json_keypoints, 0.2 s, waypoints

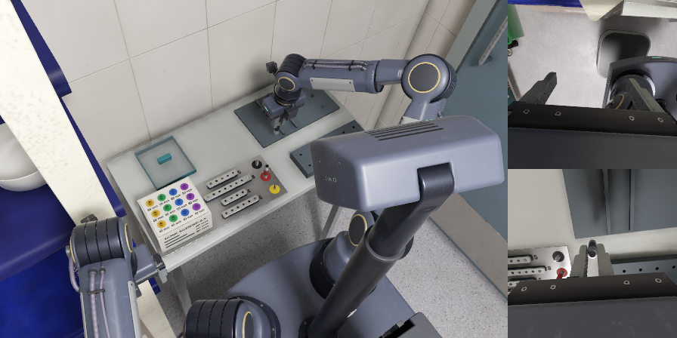R 498 -227 965, 14 -1 -99, 1 -100 1, 14. L 191 312 1124, 0 0 -100, 0 -100 0, 110. Base. Camera -126 276 1944, 45 -31 -84, -52 -85 4
{"right": {"points": [481.3, -225.9, 1084.0, 498.4, -209.7, 965.2, 498.6, -243.5, 965.4]}, "left": {"points": [191.0, 311.5, 1243.7, 190.7, 246.7, 1123.6, 190.7, 376.7, 1123.7]}, "base": [0.0, 0.0, 0.000]}

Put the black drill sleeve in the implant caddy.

{"right": {"points": [455.4, -170.3, 1083.2, 472.3, -160.6, 964.3, 472.5, -180.6, 964.4]}, "left": {"points": [190.9, 311.5, 1243.6, 190.8, 246.7, 1123.5, 190.8, 376.7, 1123.7]}}
